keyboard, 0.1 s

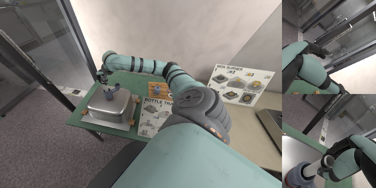R -214 417 421, -3 100 -1, -86 -2 51, 18, tips 13 23 104, 18 54 105, 4 53 105. L -436 277 136, 32 -10 94, 90 -27 -33, 81, tips 13 10 103, 18 -89 104, 3 -89 105. Base. Head -46 49. Camera 709, 3 78 63, 100 -4 0

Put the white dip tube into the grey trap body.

R> f8 x15
